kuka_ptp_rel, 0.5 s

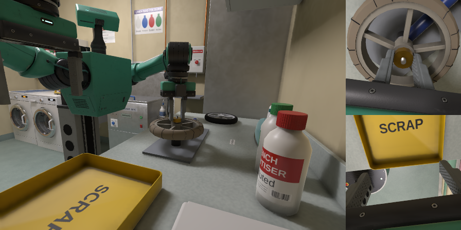R joints 13 116 -6 107 116 -90 12, 420 -552 218, 0 0 -100, 0 -100 0, 110. L joints 107 -13 -101 65 -68 84 17, 552 -216 112, 0 0 -100, 85 52 0, 29. Torso joints 585. Base. Camera 710 -753 248, -30 93 -22, 95 31 2

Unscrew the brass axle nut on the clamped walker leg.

L: PTP_REL {A1 3.23, A2 -0.64, A3 -4.49, A4 0.18, A5 5.38, A6 -3.33, A7 54.70}
L: GRIP(0.8)
